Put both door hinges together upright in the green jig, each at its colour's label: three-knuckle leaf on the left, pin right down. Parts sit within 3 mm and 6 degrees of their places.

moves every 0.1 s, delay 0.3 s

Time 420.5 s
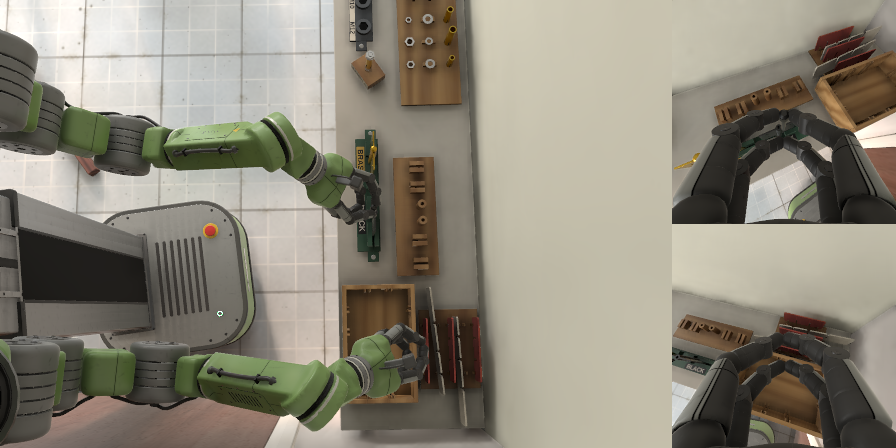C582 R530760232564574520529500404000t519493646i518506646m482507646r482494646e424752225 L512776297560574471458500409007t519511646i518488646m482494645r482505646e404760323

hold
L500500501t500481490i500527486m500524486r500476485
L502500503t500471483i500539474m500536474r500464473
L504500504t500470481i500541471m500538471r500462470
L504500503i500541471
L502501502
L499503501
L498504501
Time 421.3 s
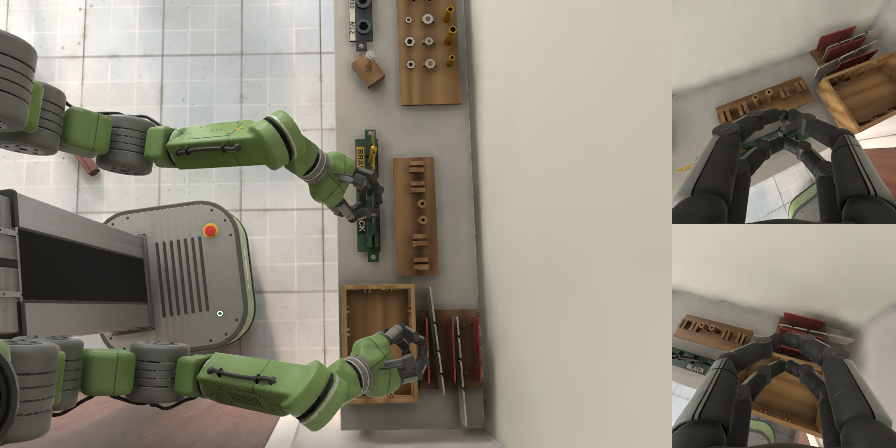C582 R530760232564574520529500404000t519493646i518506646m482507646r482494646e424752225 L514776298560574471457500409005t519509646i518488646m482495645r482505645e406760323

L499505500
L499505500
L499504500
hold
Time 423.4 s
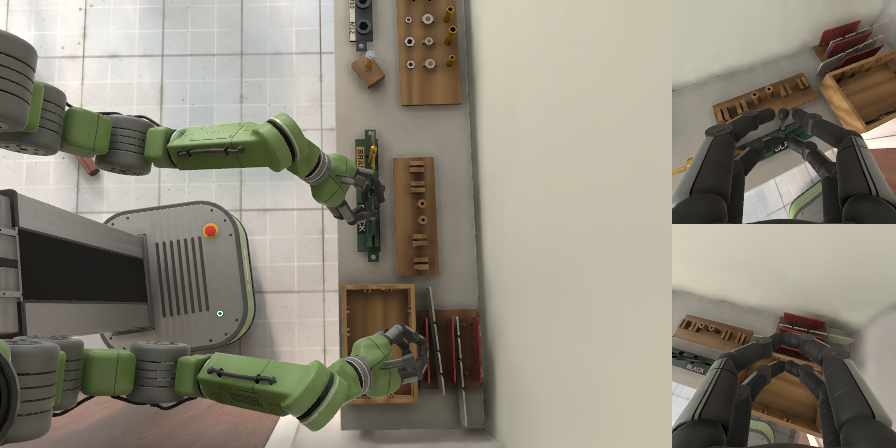C582 R530760232564574520529500404000t519493646i518506646m482507646r482494646e424752225 L514780298560574471458500409021t519518646i518481647m482485646r482515646e404761323

L498489500497500493500t500497499i500502500m500502500r500498500
L498483500495500489500t500494499i500505500m500504500r500496500
L498479501494500487500t500495500
L500479500494500485500t500496500i500505500m500504500r500496500
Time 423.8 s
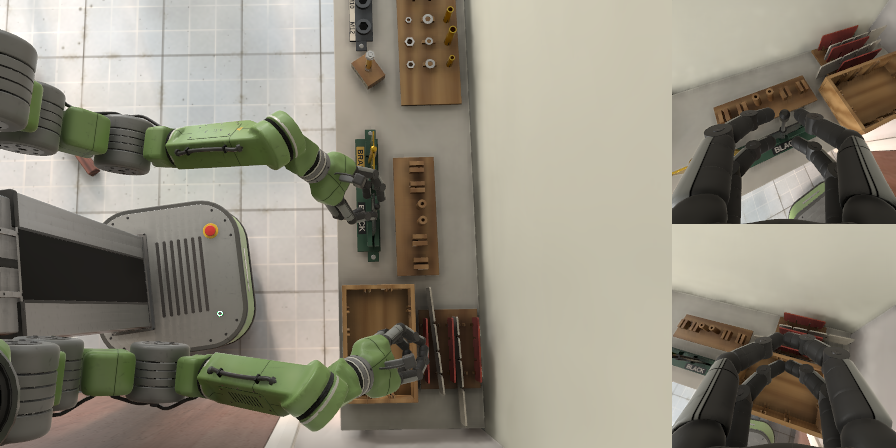C582 R530760232564574520529500404000t519493646i518506646m482507646r482494646e424752225 L514778298564571470458499409020t519518647i518482646m482483646r482517646e402762323

L503482500493500485500t500496500i500505500m500504500r500496500
L506489500493500485500t500495500i500505500r500496500
L508496499493500485500i500505500m500504500r500496500
L506500499495500487500t500496500i500505500m500504500r500496500
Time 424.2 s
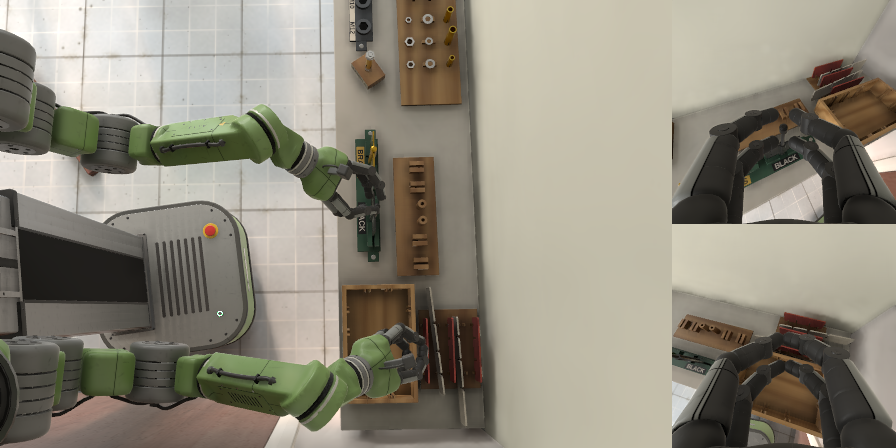C582 R530760232564574520529500404000t519493646i518506646m482507646r482494646e424752225 L515769298577553464457500410008t519512646i518487647m482488646r482512646e395764324

L503501500496500491500t500495500i500505500m500504500r500496500
L501502501498500495500i500504500m500504500r500496500
L500505501t500499500i500501499m500502500r500498500
L499507500t500496498i500508497m500505498r500494498
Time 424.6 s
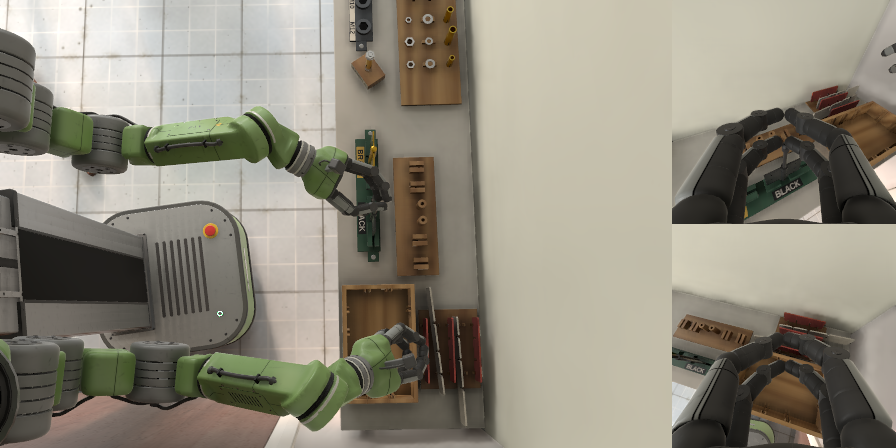C582 R530760232564574520529500404000t519493646i518506646m482507646r482494646e424752225 L518768297584536460457500410000t519507647i518492647m482492646r482508646e391766325

Rr500503499 L499509499t500495498m500505498
L499510499
Rr500503498 L499510500m500505498
L499508500
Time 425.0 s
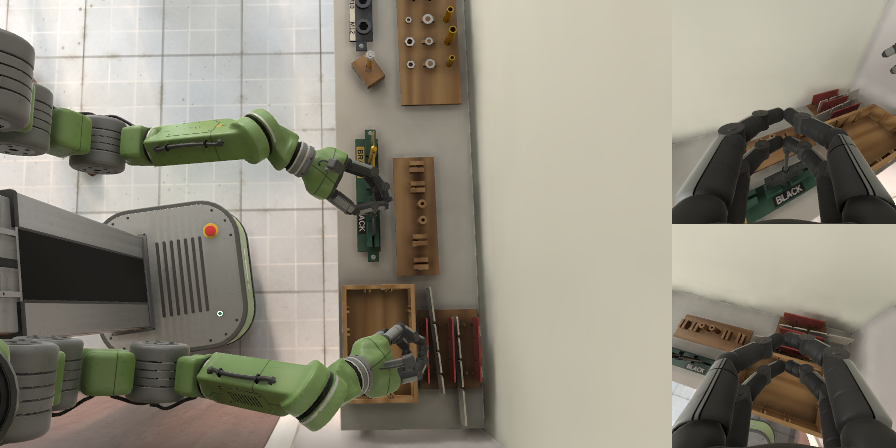C582 R530760232564574520529500404000t519493646i518506646m482507646r482494646e424752225 L518770297585533460457500410000t519506647i518493647m482493646r482506646e390766325

Lt500496498
Li500506497
Lt500497498r500496498
L498504500
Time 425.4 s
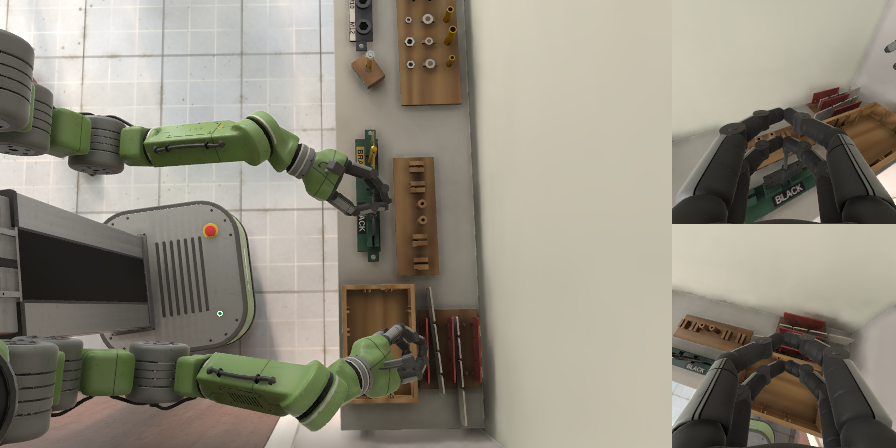C582 R530760232564574520529500404000t519493646i518506646m482507646r482494646e424752225 L519772297585533460457500410000t519505647i518493647m482493646r482506646e390767325

L499508501
L499513501
L499519500m500504498
L499523500i500505498r500497499
L498525500
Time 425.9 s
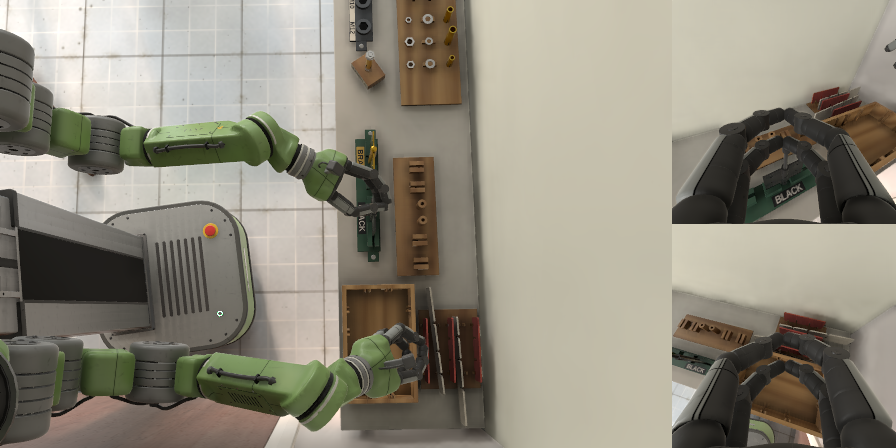C582 R530760232564574520529500404000t519493646i518506646m482507646r482494646e424752225 L519773297585533460457500410000t519506647i518494647m482493646r482506646e389767325

L498525500t500497498
L498522500
L498519500
L499513500
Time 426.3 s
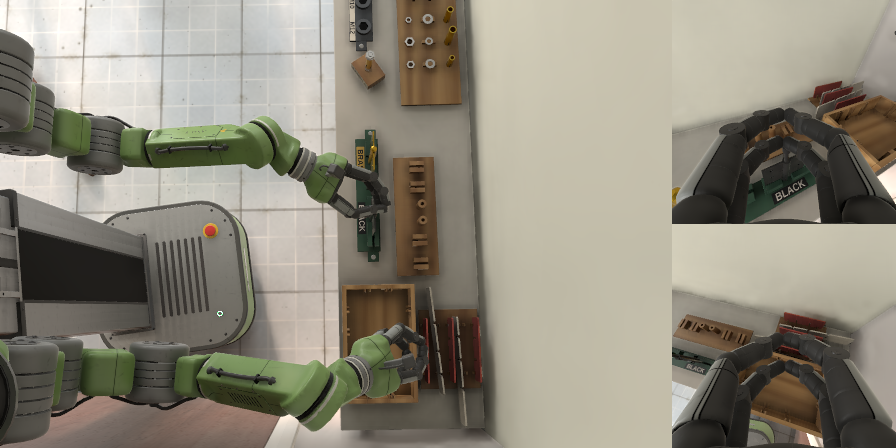C582 R530760232564574520529500404000t519493646i518506646m482507646r482494646e424752225 L519781297585533460457500410000t519506647i518494647m482493646r482506646e388768325

L499510500i500504498
Lt500497499
hold
Rr500504499
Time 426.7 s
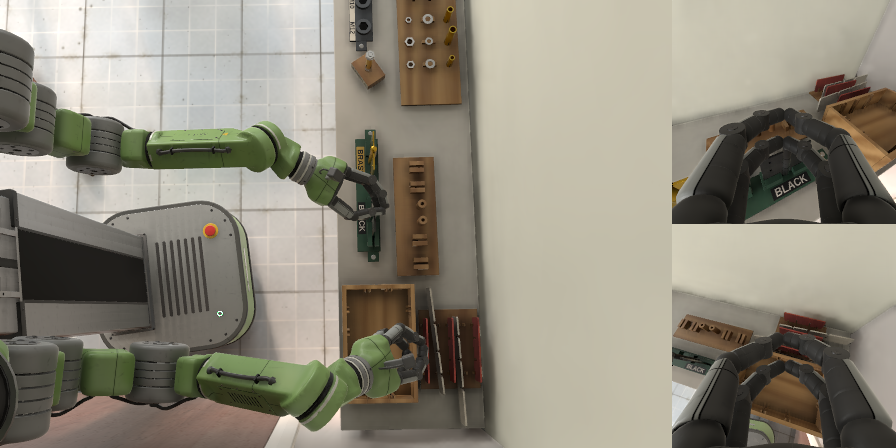C582 R530760232564574520529500404000t519493646i518506646m482507646r482494646e424752225 L519785297585533460458500409000t519506646i518494647m482493646r482506646e388768325

hold
Lm500503498r500497499
L498505500
L498501500
L498497500t500498498
L499492500i500503498m500503499r500498499
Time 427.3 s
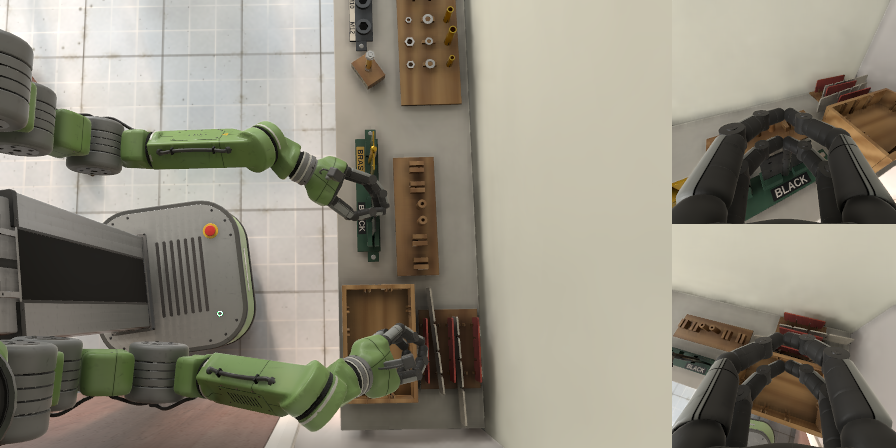C582 R530760232564574520529500404000t519493646i518506646m482507646r482494646e424752225 L519785297586533460458500409000t519506646i518494647m482493646r482506646e388768325

L499484500t500506500i500496500m500496500r500505500
L497477500t500519501i500481501m500482501r500519501
L492470504t500526501i500472501m500474501r500527501
L486465509t500522500i500475500m500477501r500523501
